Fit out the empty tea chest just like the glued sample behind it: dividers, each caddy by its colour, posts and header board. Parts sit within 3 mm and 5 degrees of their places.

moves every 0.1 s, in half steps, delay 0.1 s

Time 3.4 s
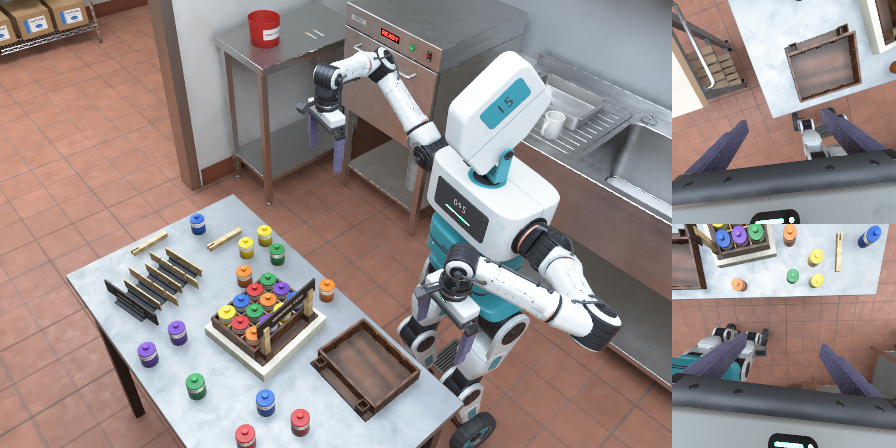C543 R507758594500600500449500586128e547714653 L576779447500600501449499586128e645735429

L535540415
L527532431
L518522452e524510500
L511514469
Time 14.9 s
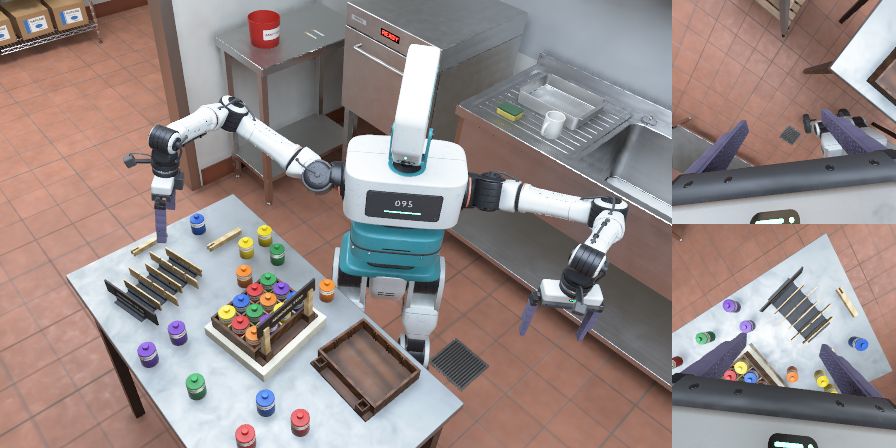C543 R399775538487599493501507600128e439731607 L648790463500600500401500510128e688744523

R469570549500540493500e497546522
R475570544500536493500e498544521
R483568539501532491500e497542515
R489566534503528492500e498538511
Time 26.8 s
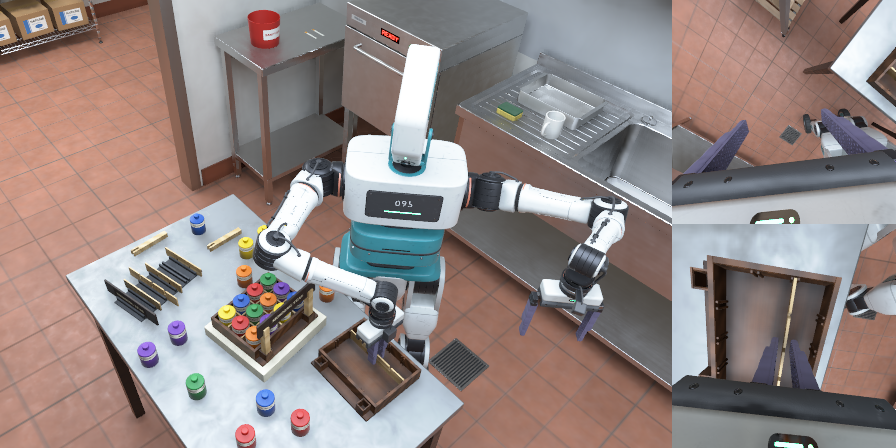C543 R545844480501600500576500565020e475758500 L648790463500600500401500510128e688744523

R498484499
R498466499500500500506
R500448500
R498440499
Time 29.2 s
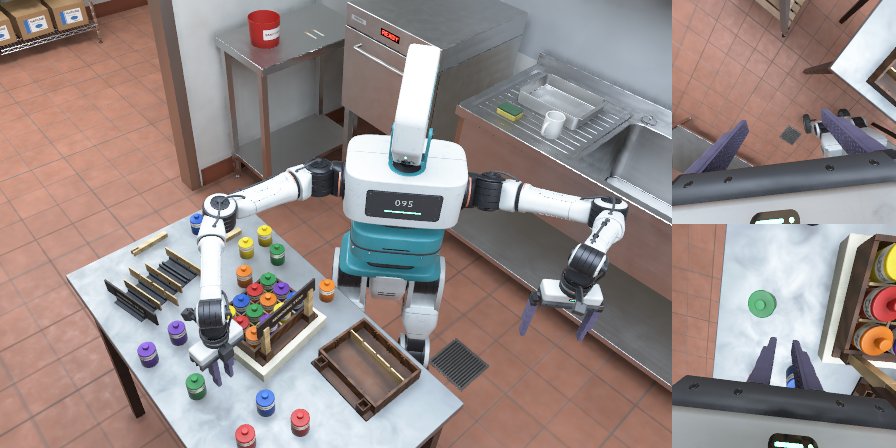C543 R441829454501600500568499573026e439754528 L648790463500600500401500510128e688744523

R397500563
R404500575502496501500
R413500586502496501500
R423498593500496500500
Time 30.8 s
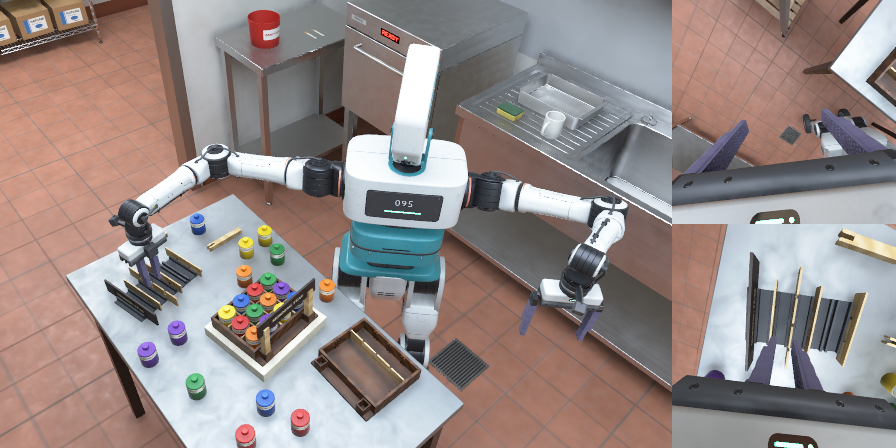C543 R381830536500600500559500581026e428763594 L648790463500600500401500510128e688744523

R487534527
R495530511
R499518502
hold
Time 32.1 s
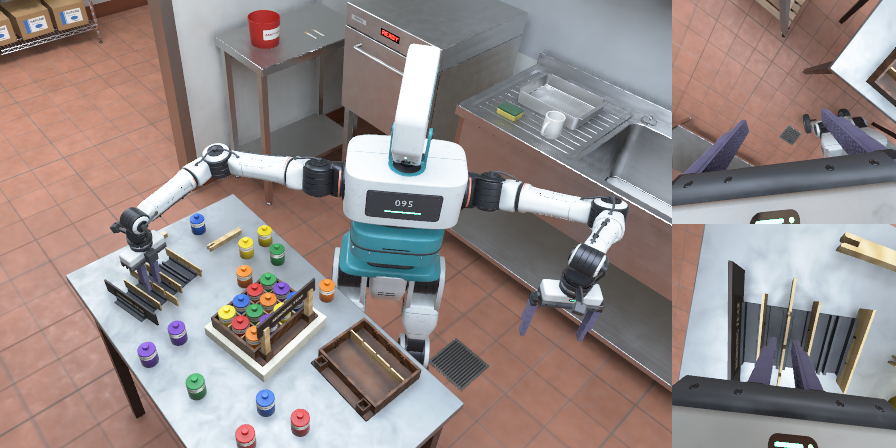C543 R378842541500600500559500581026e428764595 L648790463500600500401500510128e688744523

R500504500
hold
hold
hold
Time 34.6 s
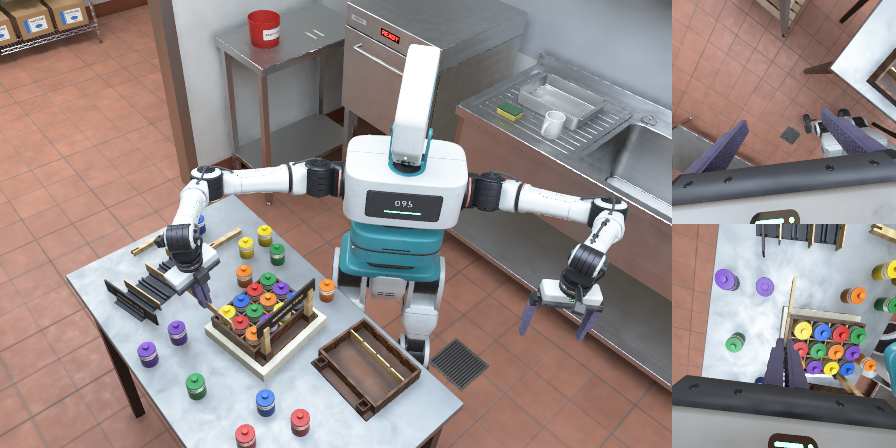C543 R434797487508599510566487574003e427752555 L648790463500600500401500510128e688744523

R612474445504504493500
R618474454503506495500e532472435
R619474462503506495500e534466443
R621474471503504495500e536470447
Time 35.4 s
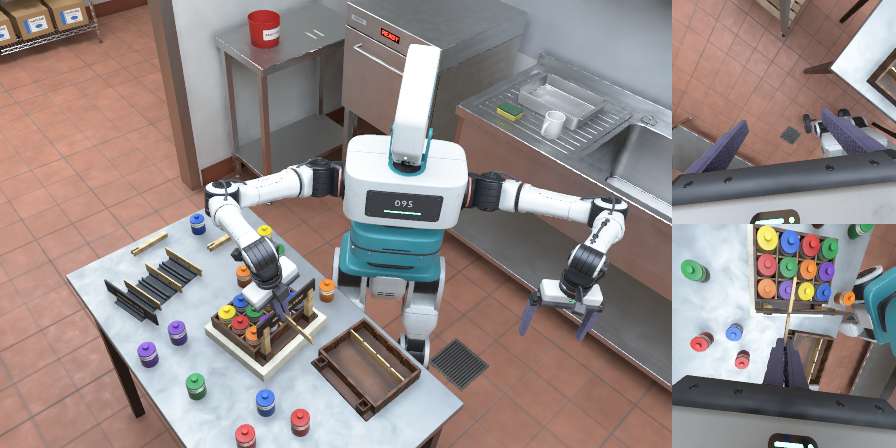C543 R486786472516597516571478567003e442742527 L648790463500600500401500510128e688744523

R627480494504504493500
R627492494504506493500
R624510495503506495500
R612540496502504494500e548504460
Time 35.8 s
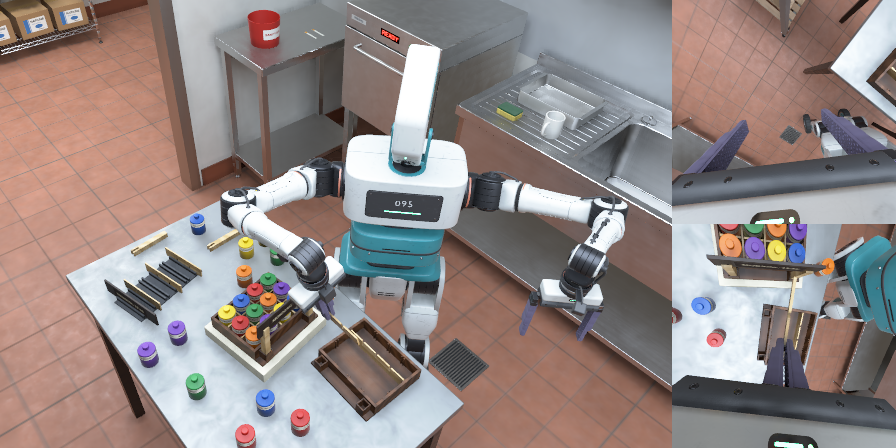C543 R514783470520596519572472564003e454739516 L648790463500600500401500510128e688744523

R594570496502504494500
R567598497
R543616497
R520624499499500497500
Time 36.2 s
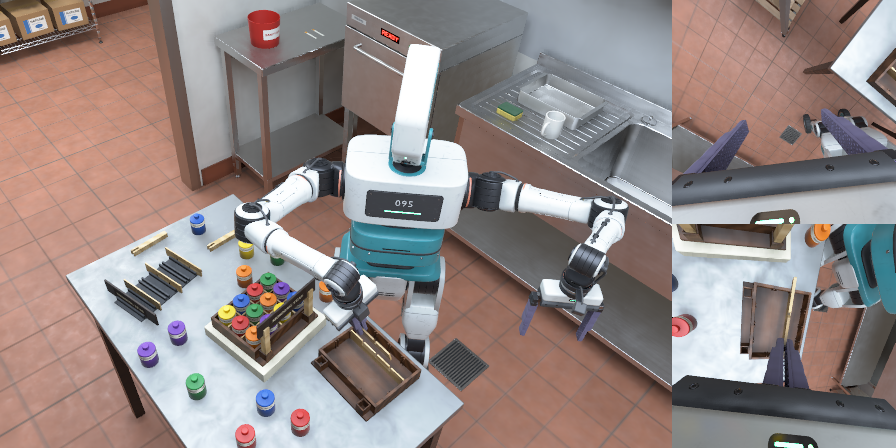C543 R532800470523595520573470562003e463743508 L648790463500600500401500510128e688744523

R506622499
R498608499
R498588499
R498562499
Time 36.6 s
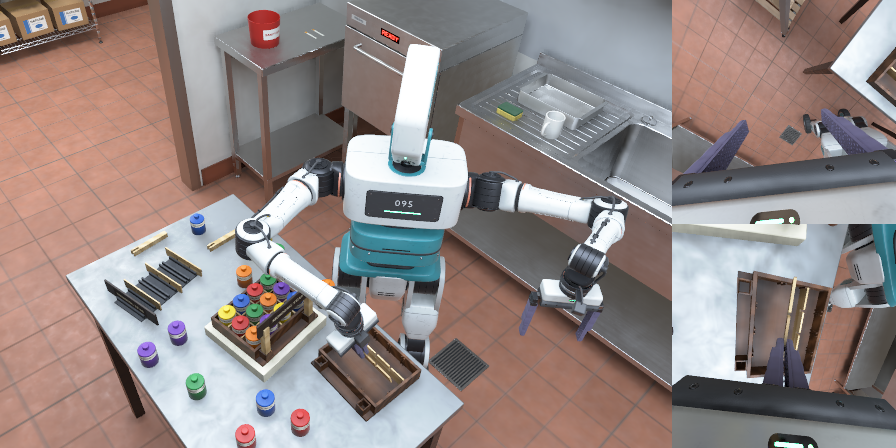C543 R534825470524595520572469562003e463755506 L648790463500600500401500510128e688744523

R500540500
R500520500
hold
hold
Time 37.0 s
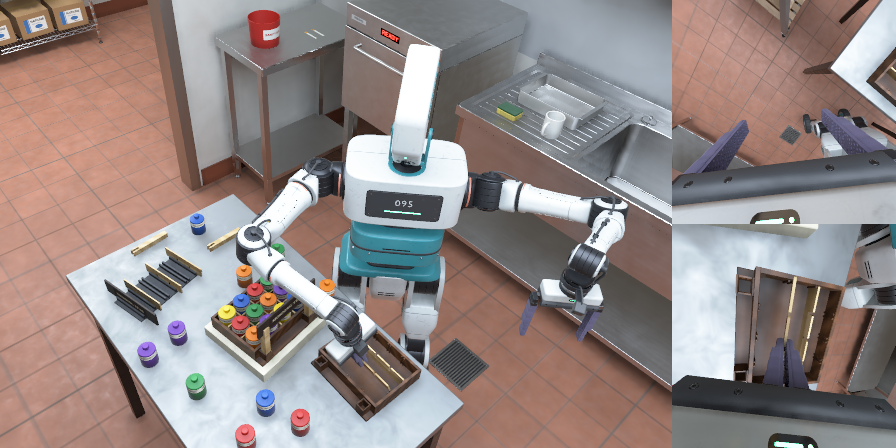C543 R534833469524595520572469562003e463760506 L648790463500600500401500510128e688744523

R501506503
R502514504
R502516504
R502510501
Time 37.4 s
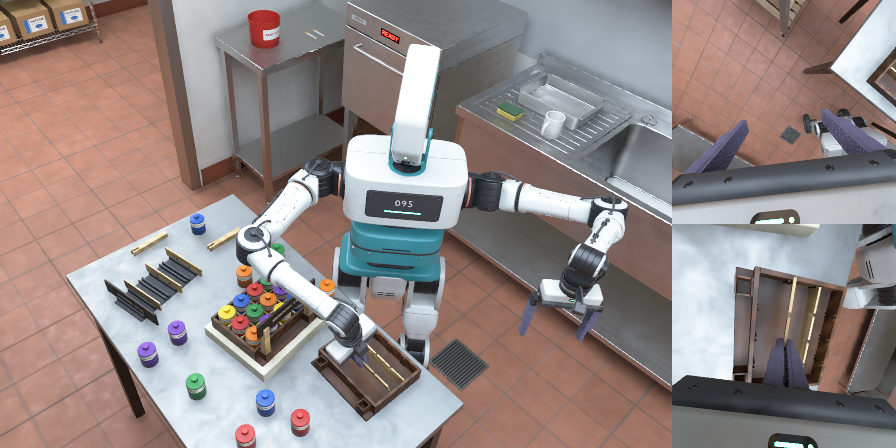C543 R534834470524595520572469562003e463761506 L648790463500600500401500510128e688744523

R500508500
R498508499
R497510498
hold
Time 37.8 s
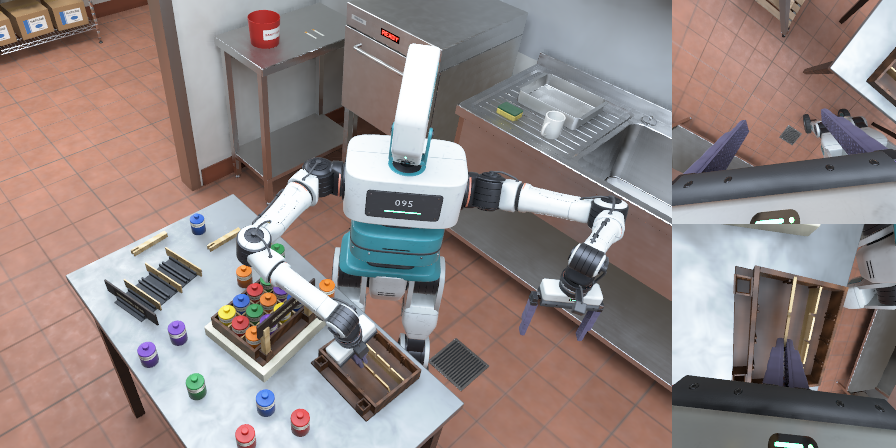C543 R534835470524595520572469562003e463761506 L648790463500600500401500510128e688744523

R497510498498502503500
R497512498494502508500
R500512500485500519500
R502512501477500528500
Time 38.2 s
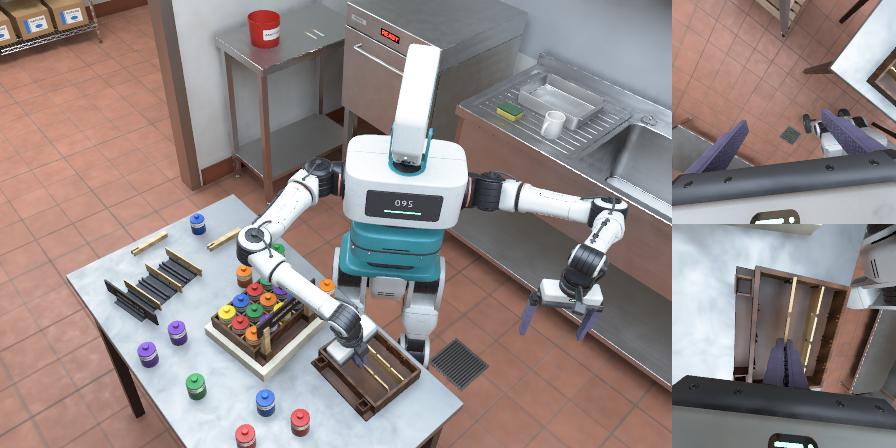C543 R534836470520596517574473562003e463761506 L648790463500600500401500510128e688744523

R501516503475500529500
R501516503479500524500
R502516501488500514500
R500512500
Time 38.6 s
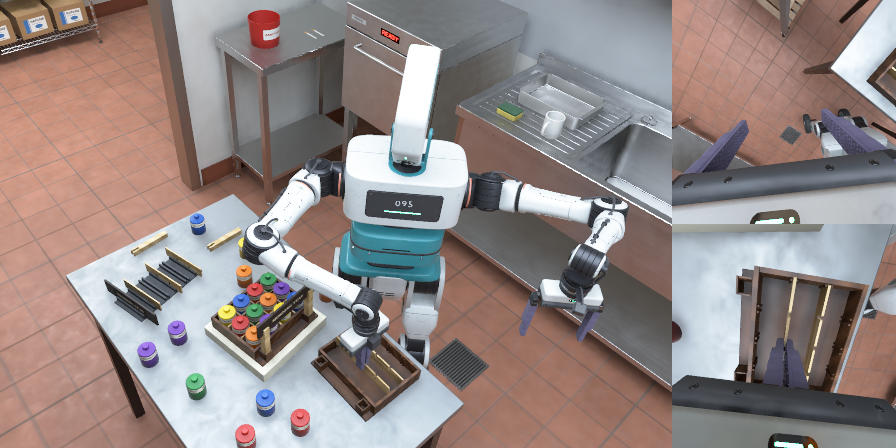C543 R535839470501600500576499565003e468756503 L648790463500600500401500510128e688744523

R500508500
hold
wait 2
R500510500
R500518500
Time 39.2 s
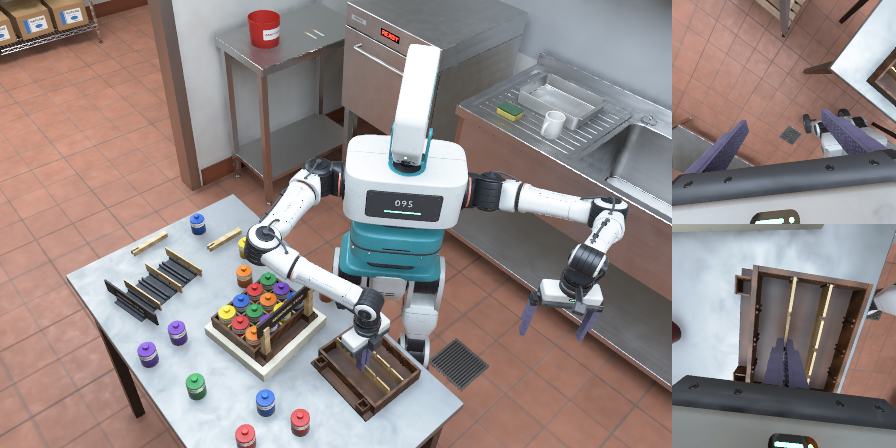C543 R535840470500600500576500564003e469756503 L648790463500600500401500510128e688744523

R500520500
R500514500499500502517
R500508500
hold
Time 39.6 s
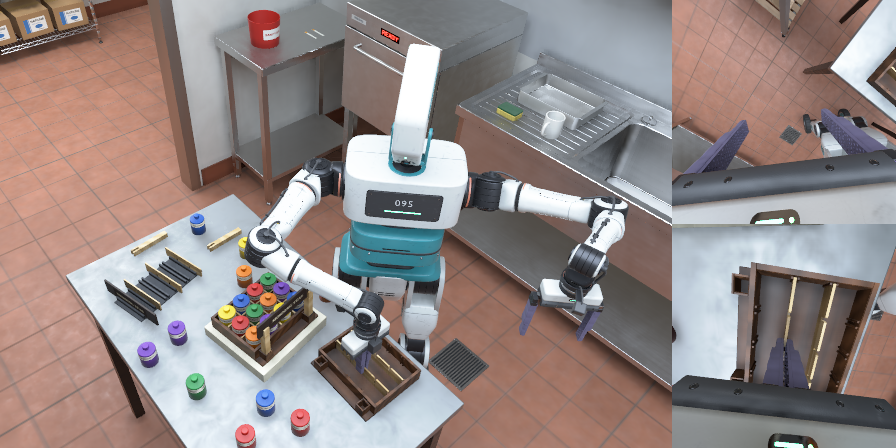C543 R535843470500600500576500564003e469758503 L648790463500600500401500510128e688744523

hold
hold
hold
hold
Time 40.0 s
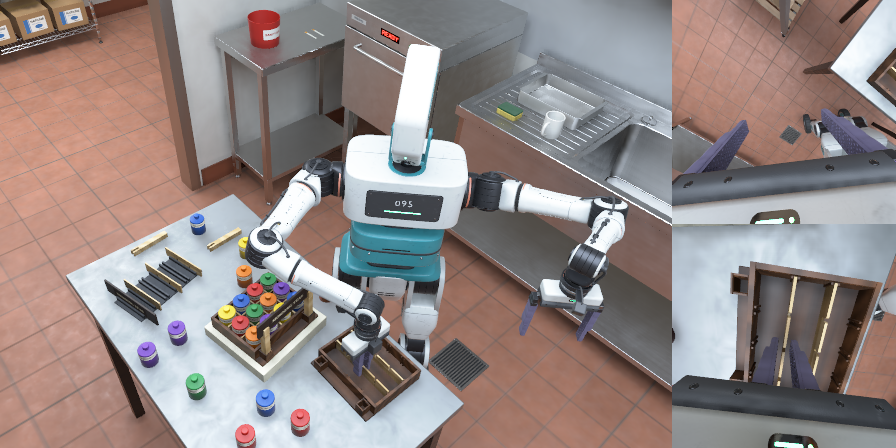C543 R535844470499600500576501564020e469758502 L648790463500600500401500510128e688744523

hold
R500484500
R500466500500500500506
R500444500
R500424500
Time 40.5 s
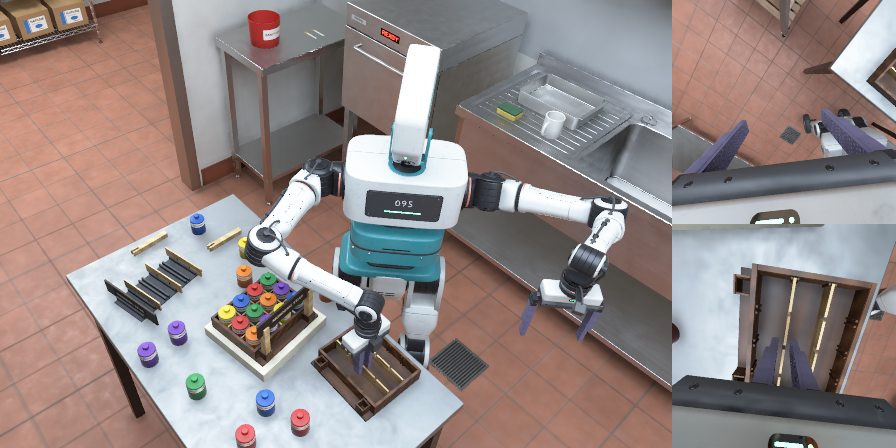C543 R535841470500600500577500564020e469757503 L648790463500600500401500510128e688744523

R500404500
R500388500
R499380502
R495380504
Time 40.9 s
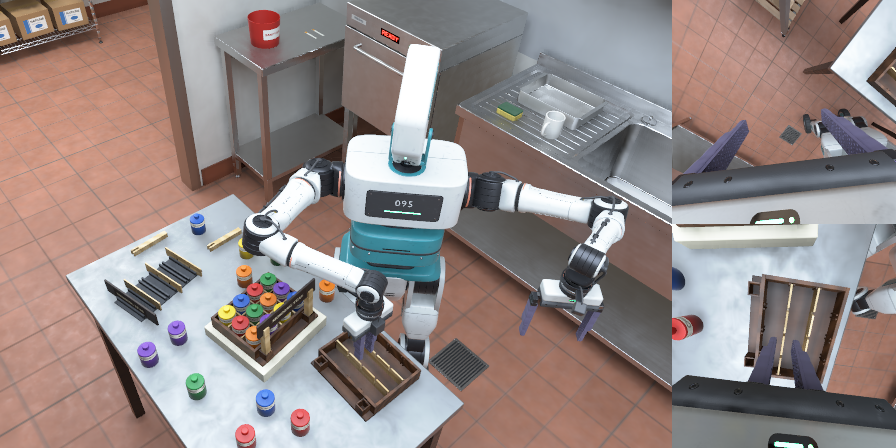C543 R535820470500600499576501564026e468747504 L648790463500600500401500510128e688744523

R482386512
R467396524502498501500
R444422540502496501500
R424452552502496501500
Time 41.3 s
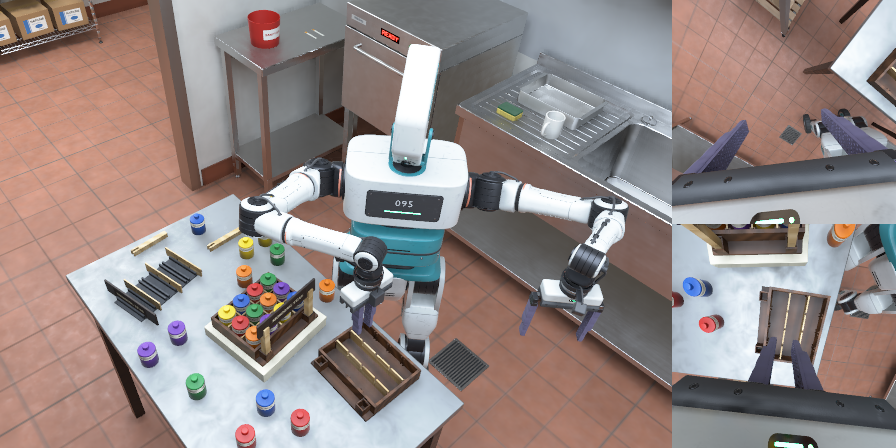C543 R531795473500600499576501565026e465736509 L648790463500600500401500510128e688744523

R410482562501496498500e418500565
R402504567501496498500
R400518570502494501500
R400524570
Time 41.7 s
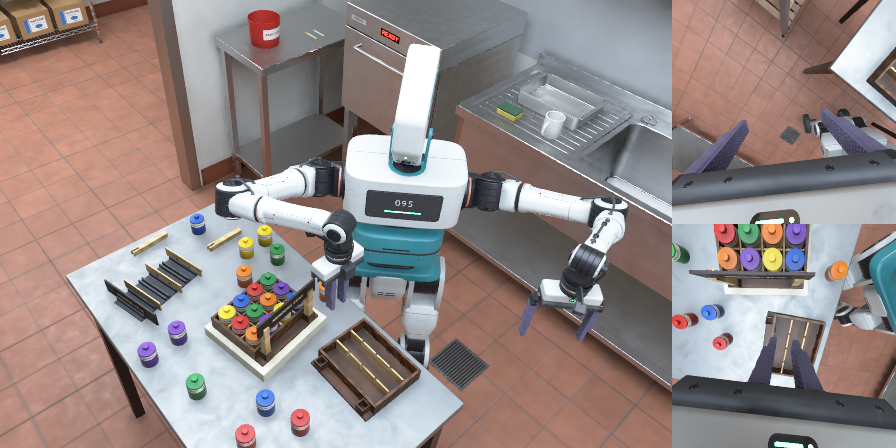C543 R512790486501600499574500567026e448736523 L648790463500600500401500510128e688744523

R401526568502496501500
R400526570502494501500
R400524570503494502500
R400524570503496502500
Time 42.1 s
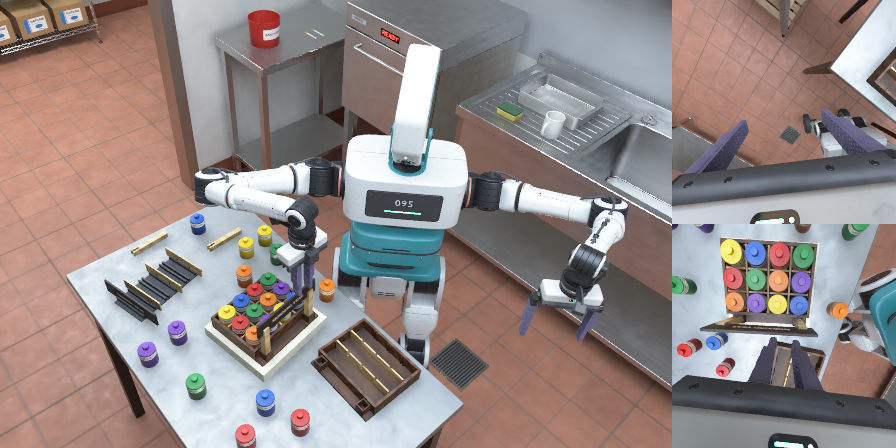C543 R491794501500600499571501570026e431745544 L648790463500600500401500510128e688744523

R401526568502496501500
R400526570502494501500
R400524570502494501500
R401524568502496501500e513550620
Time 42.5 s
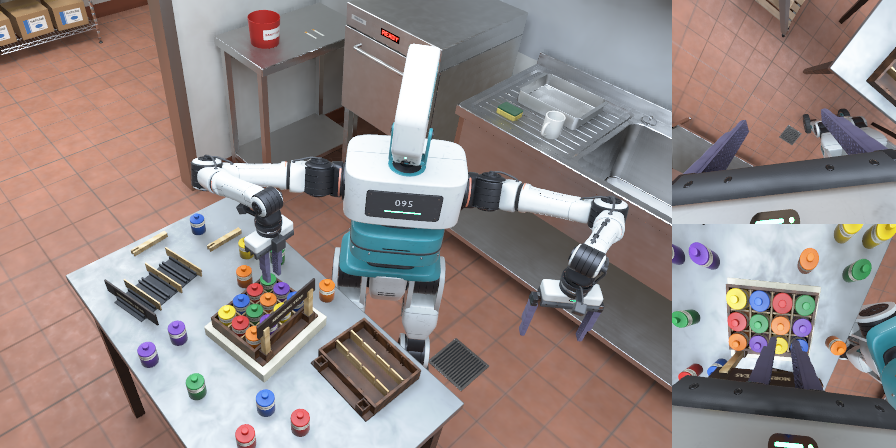C543 R469799516500600499568500573026e425756572 L648790463500600500401500510128e688744523

R401524568502496501500e522548614
R401524568502494501500e532526611
R400526570e540496609
R399524572501496503500e546474603
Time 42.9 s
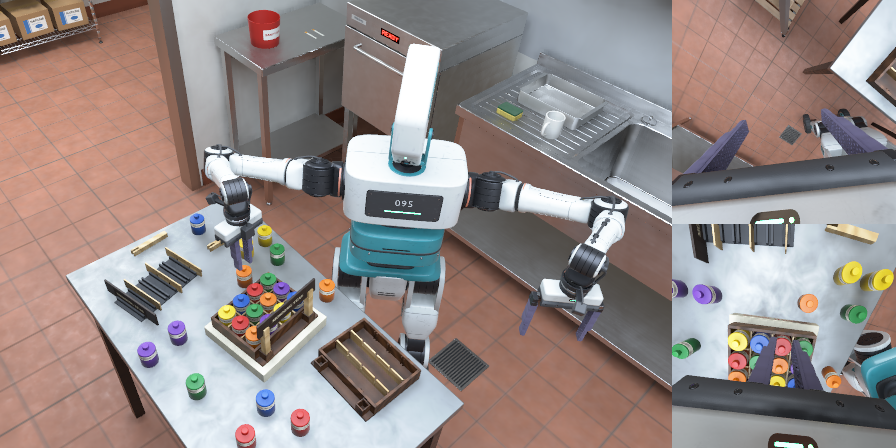C543 R448804531501600499565500576026e429765599 L648790463500600500401500510128e688744523

R398522569501494503500e547454592
R396522568501494503500e546450572 Le501494503
R398524569501494503500
R398524569
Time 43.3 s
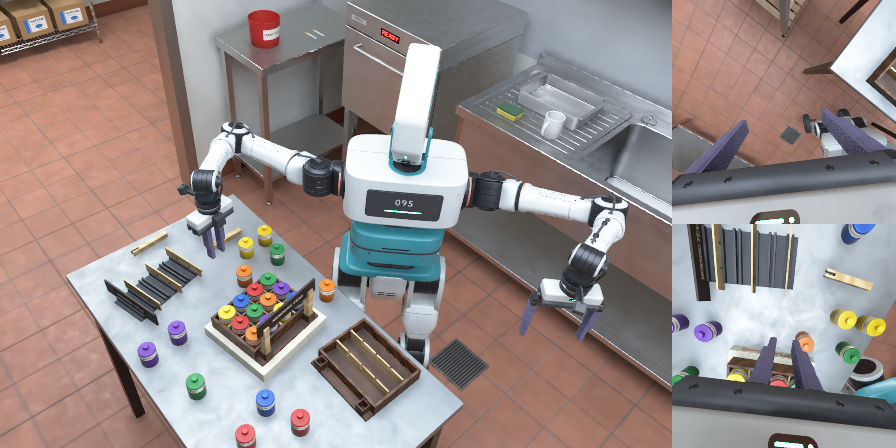C543 R427809546501600500563500578026e439757618 L648790463500600500401500510128e688744523

R399526567501496503500
R404534568502496501500e513502516
R419554556502496501500e506514509
R439572541501496503500
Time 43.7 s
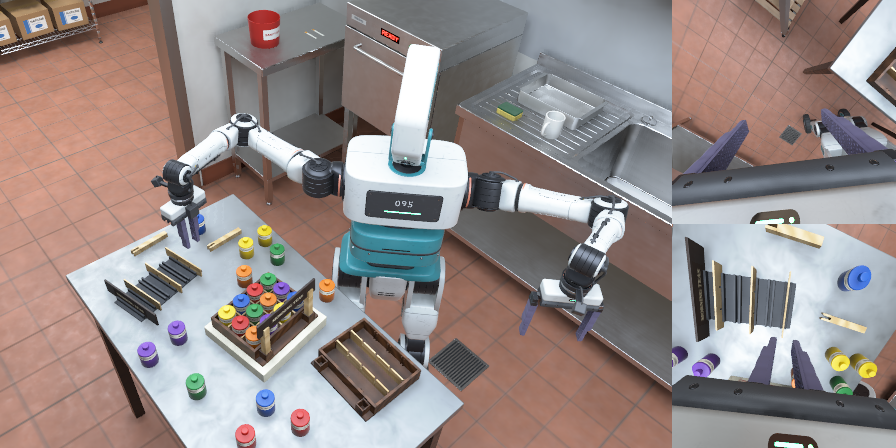C543 R405815561501600500560500580026e444756624 L648790463500600500401500510128e688744523

R463580523
R483576510
R493558503
R498538499e500510500
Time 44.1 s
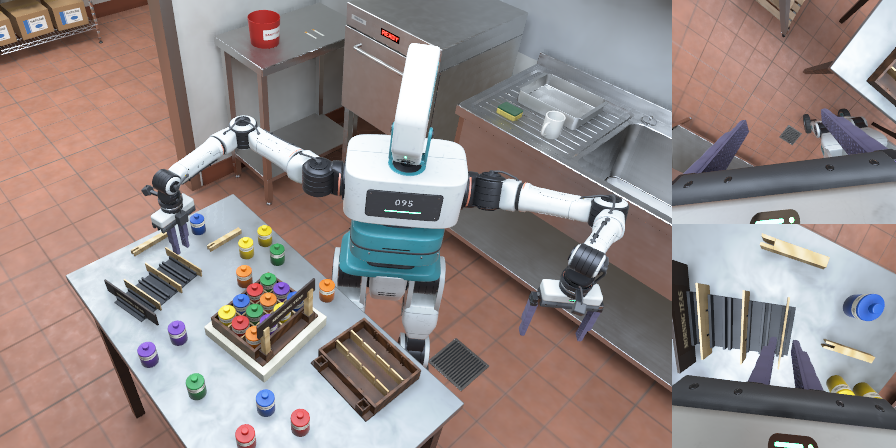C543 R397831567501600500558500581026e444758624 L648790463500600500401500510128e688743523

R500520500e502508501
R500506500e500504500
hold
hold
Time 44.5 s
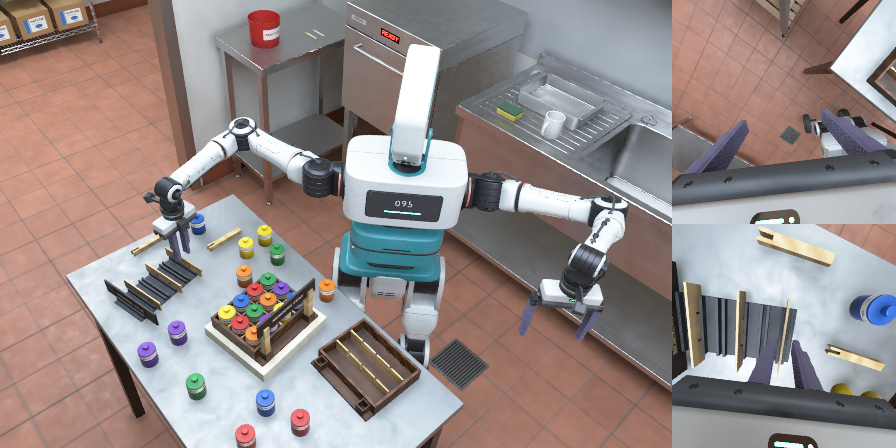C543 R396836567500600500558500581026e444760624 L648790463500600500401500510128e688744523

R499510497
R499518497
R498524499
R498526499
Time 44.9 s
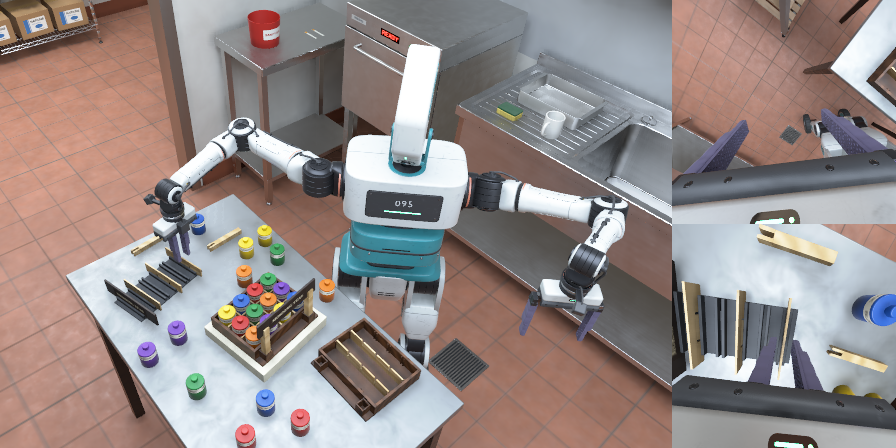C543 R396838567500600500558500581026e444760624 L648790463500600500401500510128e688744523

R500524500
R500520500500500500474
hold
R500504500
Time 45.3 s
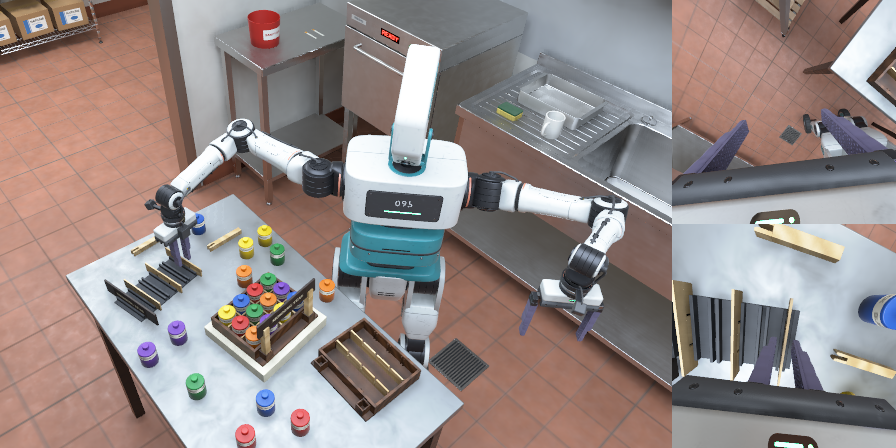C543 R396843566500600500558500581026e443761623 L648790463500600500401500510128e688744523

hold
hold
hold
hold
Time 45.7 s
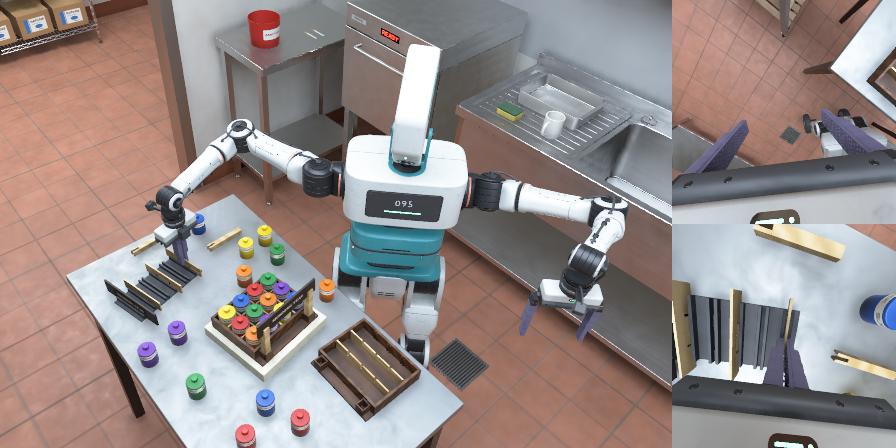C543 R396844566500600500558500581003e443761623 L648790463500600500401500510128e688744523

hold
R500484500e500502500
R500464500e504498505
R503438499e504494505
R507420497500498500500e504488505
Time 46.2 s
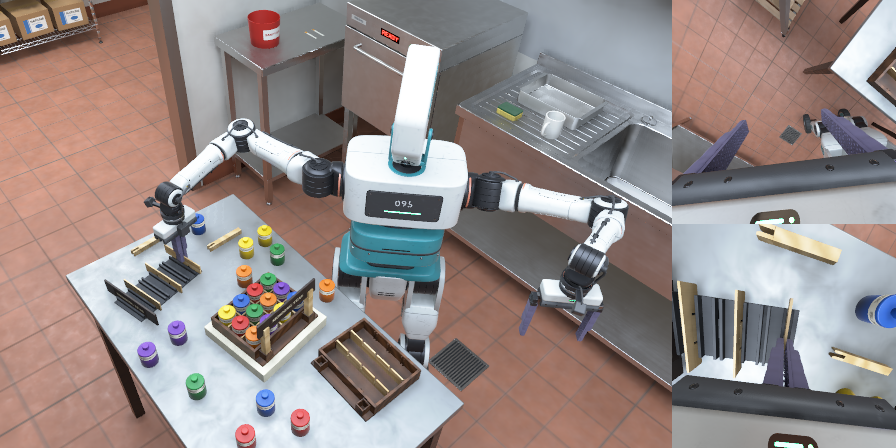C543 R396838566500600500558500581003e444761624 L648790463500600500401500510128e688744523

R521410487498494499500e506484506 Le501496503
R538408475496490499500e507488504
R567424458491482496500
R590444442487474494500
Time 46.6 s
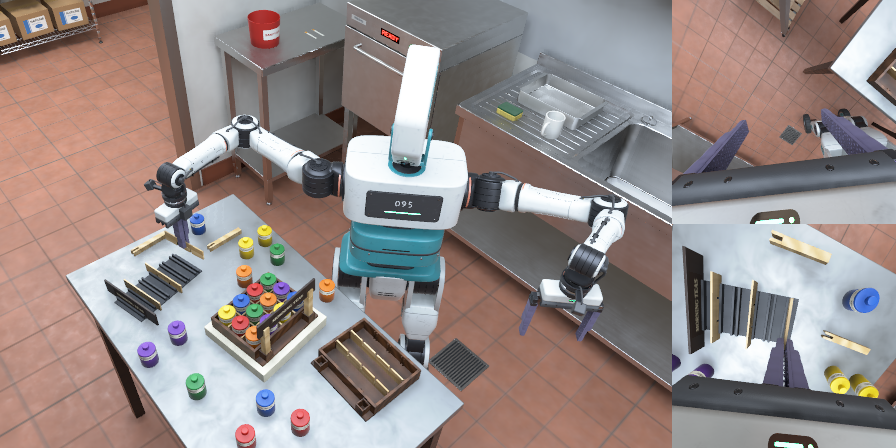C543 R402819562500600497554503584003e445758626 L648790463500600500401500510128e688743523

R602460434486472493500e502508504
R609466431486470493500e496514495 Le501504498
R612468431485468490500e490514491
R613470429485468490500e482514480
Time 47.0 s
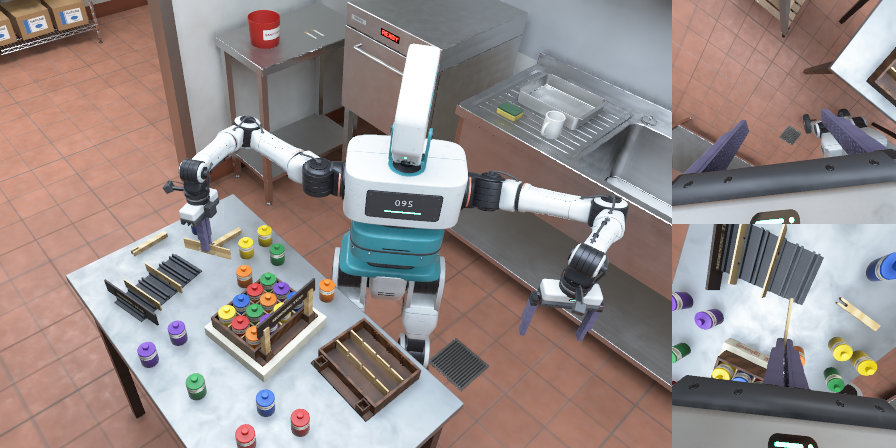C543 R424810549505599488535510593003e446759626 L648790463500600500401500510128e688743523

R613468429488468489500e471508468
R612468431488468489500e466502458
R611468432490470491500e459500443
R611468432491470492500e452496424
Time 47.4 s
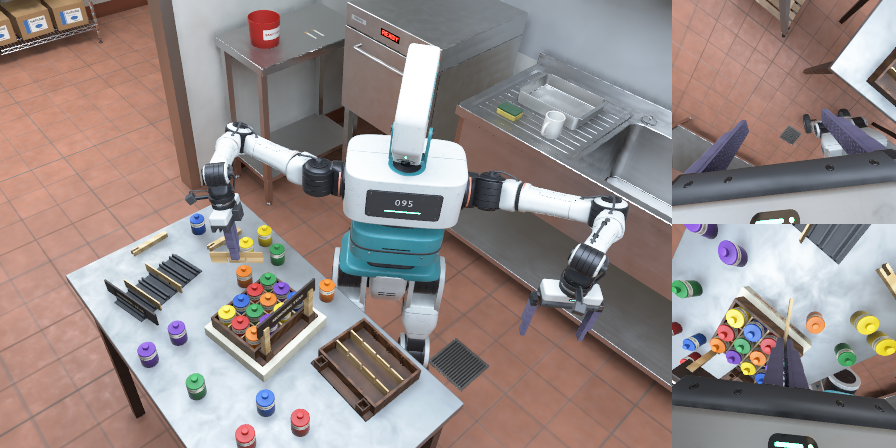C543 R448803534515597481513517598003e440761620 L648790463500600500401500510128e688743523

R612468434494468491500e447494406
R612468434496468492500e448492388
R611468435497470493500
R611468435499470494500
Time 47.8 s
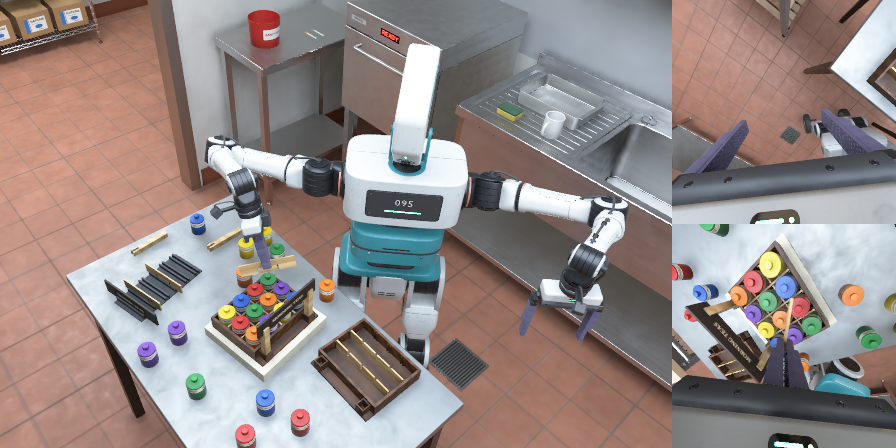C543 R472796520523596482491520598003e430759600 L648790463500600500401500510128e688744523

R611470435501470496500
R610470437501470498500
R609468439502470501500
R606468439502472501500
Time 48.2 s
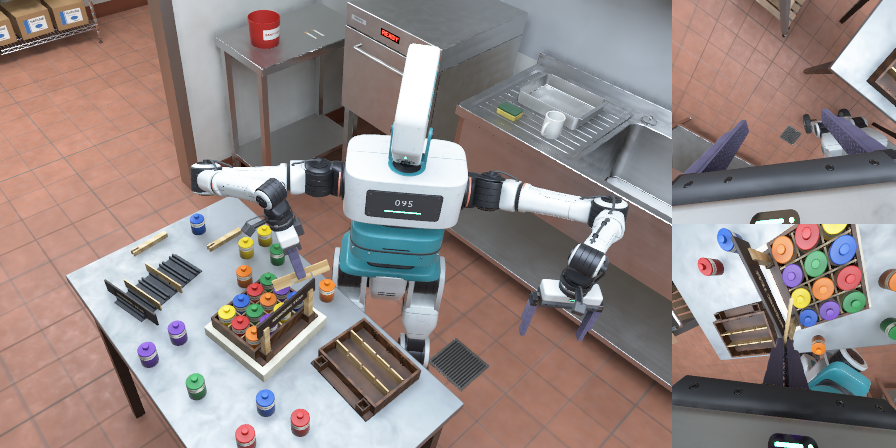C543 R495789506527596489469519593003e425755564 L648790463500600500401500510128e688744523

R606472439502472504500e560470350
R605480438503472507500e576468363
R601500440505472511500e593474372
R593526445509474516500e599484389
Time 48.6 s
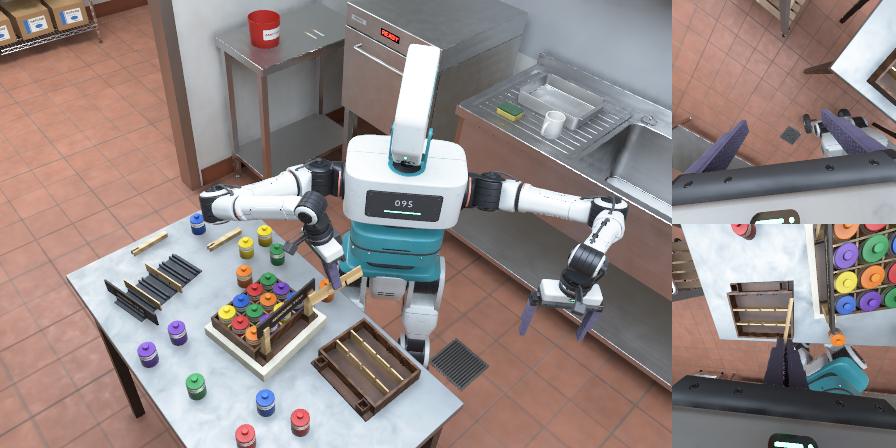C543 R518784493524597499450514585003e438749530 L648790463500600500401500510128e688744523

R575560454513478521500
R554590466514484526500
R527612482514490529500
R507622493513494531500e559526463
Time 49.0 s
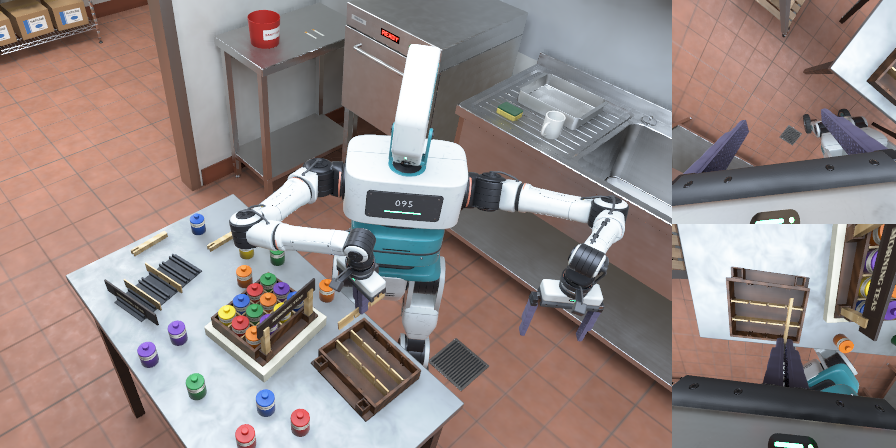C543 R533799484506599512437494577003e460749508 L648790463500600500401500510128e688744523

R494620498513496528500e550518473
R492606502510496524500e543522479
R492584502508498520500
R493564503506498516500
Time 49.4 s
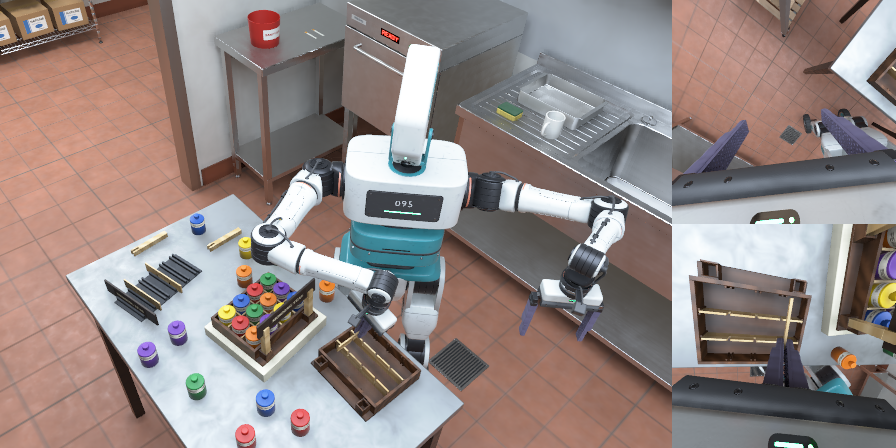C543 R532823484485597522437474573003e473754501 L648790463500600500401500510128e688744523

R496546502
R499534502501500503500
R500518500
hold
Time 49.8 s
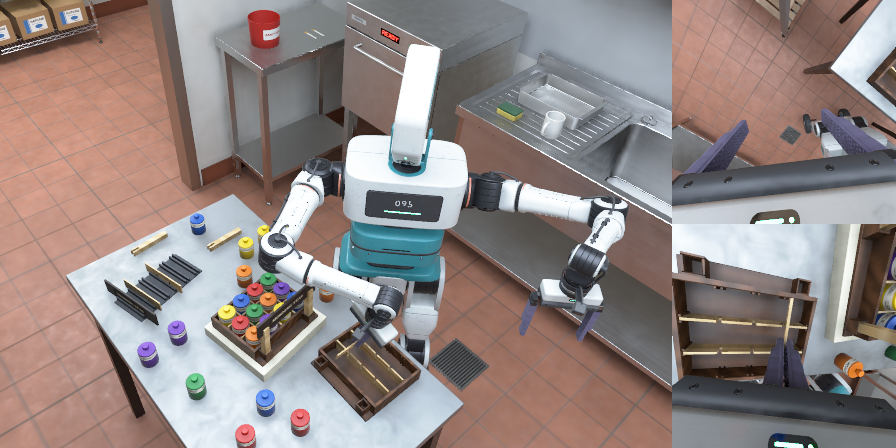C543 R532833485480595524439469573003e477759499 L648790463500600500401500510128e688744523

hold
hold
R498502499501500498500
R498506499
R500510500
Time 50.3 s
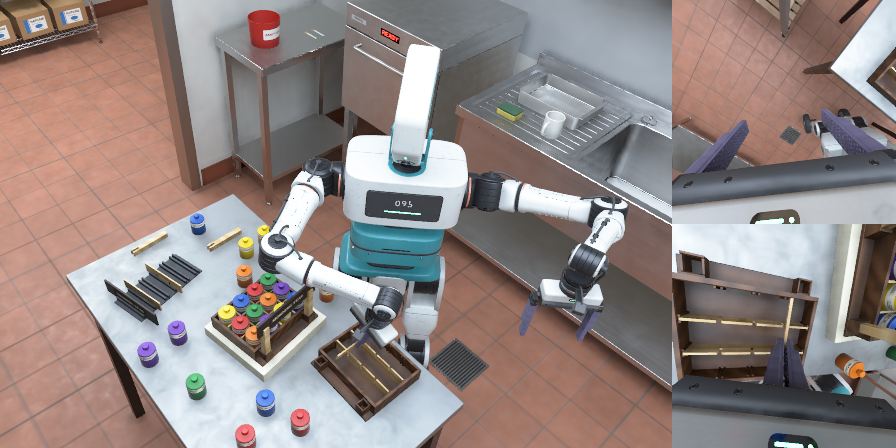C543 R532833484480595524439469573003e477760499 L648790463500600500401500510128e688744523

R500510500
R500508500
R501504498
R501504498
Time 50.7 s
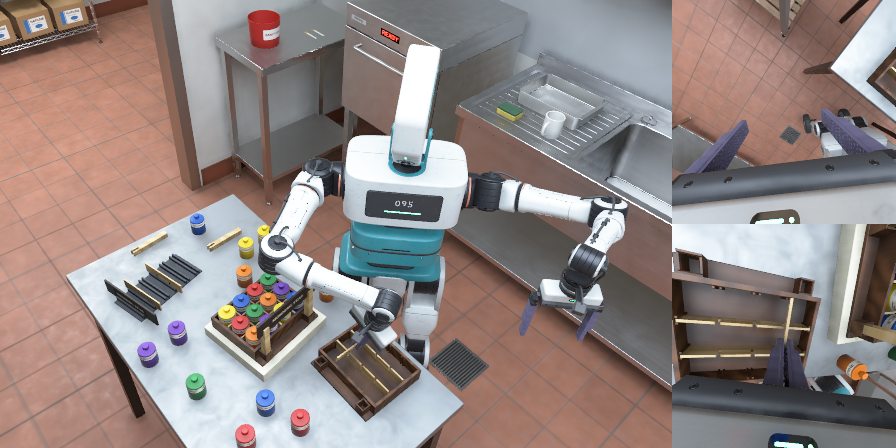C543 R532835485480595524439469573003e477761499 L648790463500600500401500510128e688744523

R502504497
R502504497498500496500
R501504498493500493500
R500506500481500485500
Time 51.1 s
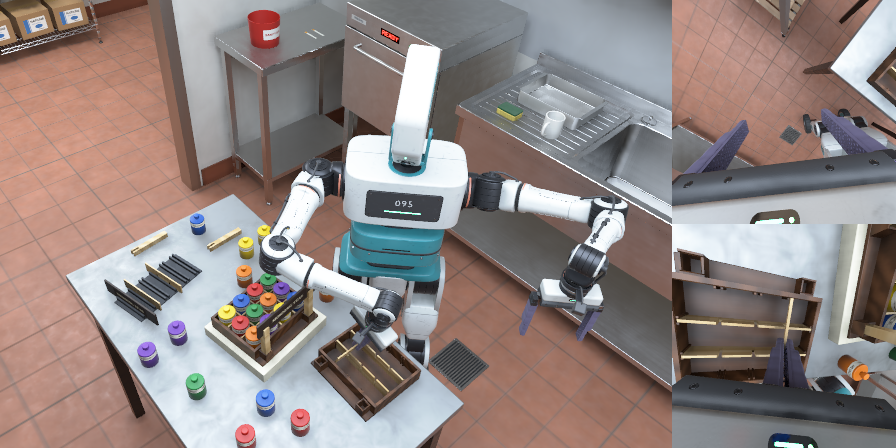C543 R532835484481595524438469573003e477761499 L648790463500600500401500510128e688744523

R499508502472500477500
R498512503472500474500
R497514505477500480500
R498512503486500488500
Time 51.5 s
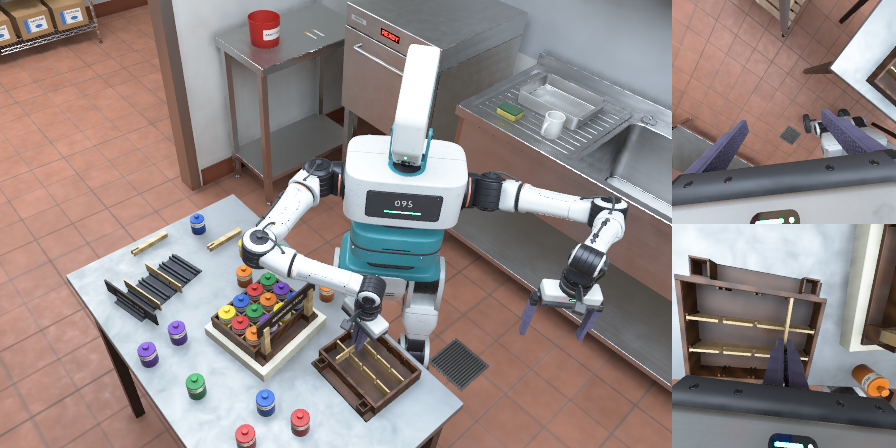C543 R531837485495600506436492576003e464761505 L648790463500600500401500510128e688744523

R499512502
hold
hold
hold
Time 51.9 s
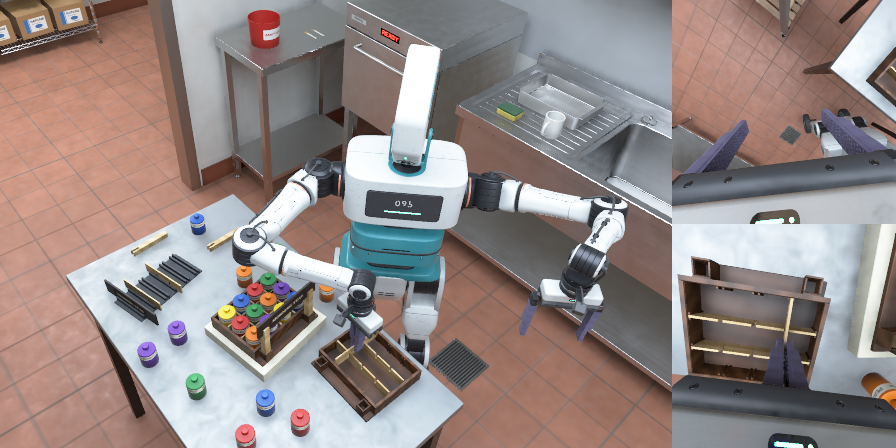C543 R531839485501600500435500576003e460763508 L648790463500600500401500510128e688744523

R500510500
R500518500
R500520500
R500516500500500500517
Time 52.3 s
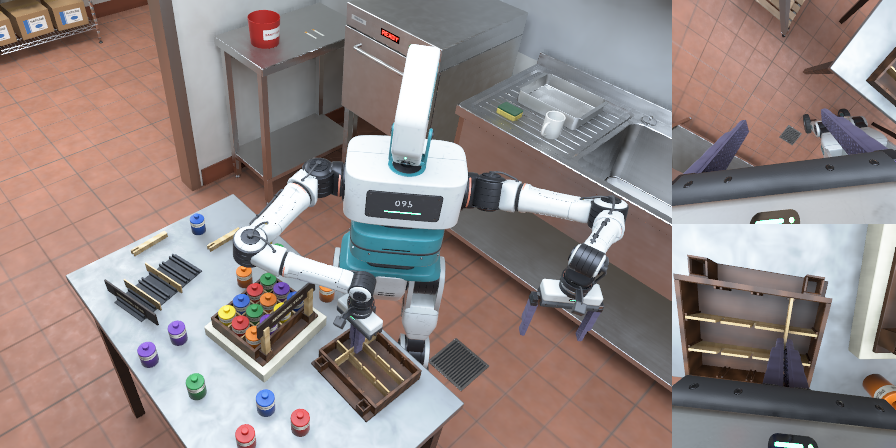C543 R531841485500600500435500576003e460764508 L648790463500600500401500510128e688744523

hold
hold
hold
hold
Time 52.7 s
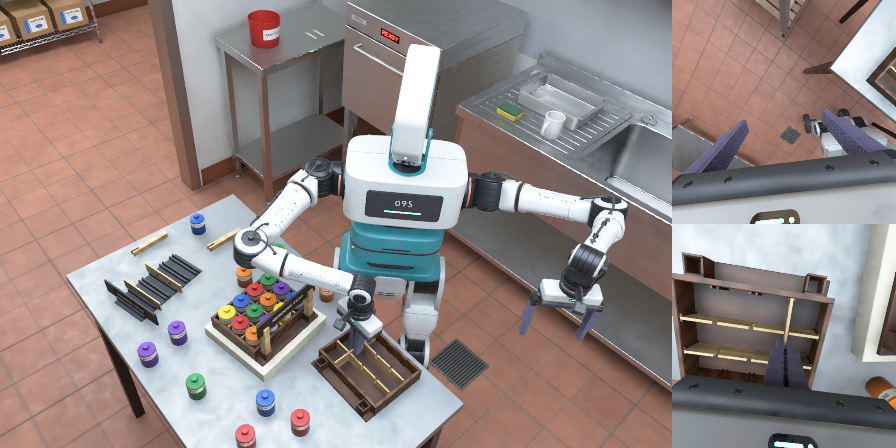C543 R531843485500600500435500576011e460765508 L648790463500600500401500510128e688744523

hold
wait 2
R500484500
R500464500500500500506
R500440500
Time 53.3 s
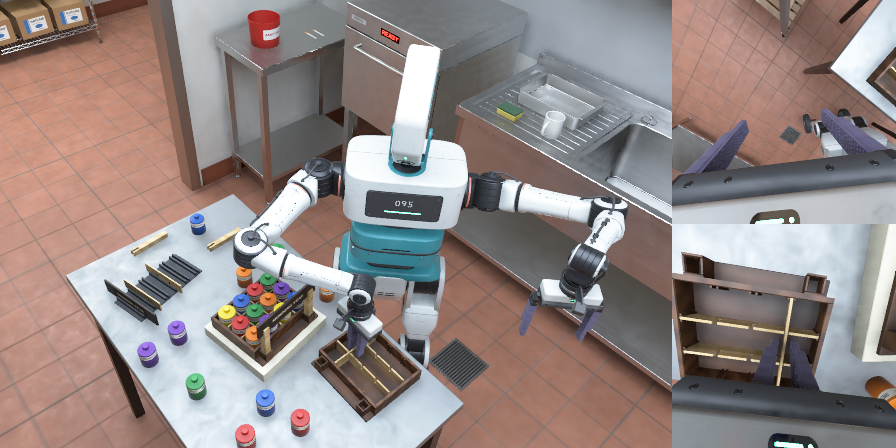C543 R531842485500600500435500576020e460764508 L648790463500600500401500510128e688744523

R500422500
R500400500
R500384500
R497378501e501436506
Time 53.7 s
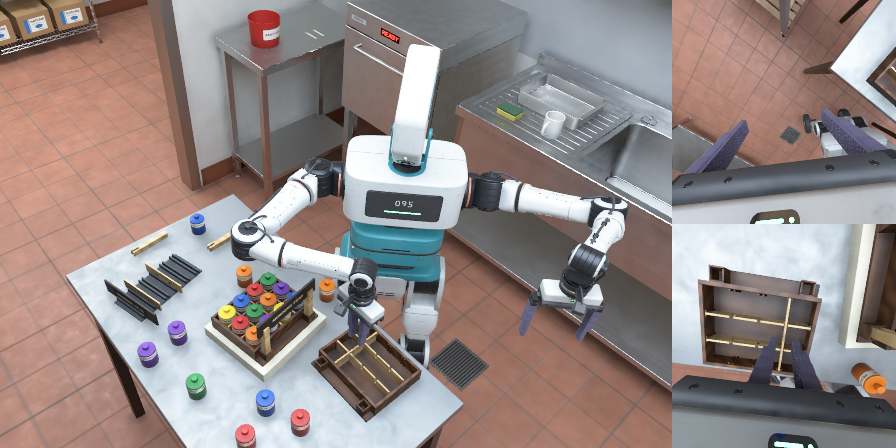C543 R531825485501600500435500576026e459756508 L648790463500600500401500510128e688744523

R493378503502502501500e498434511
R478386512502506501500
R458400520502510501500
R432428529500518500500
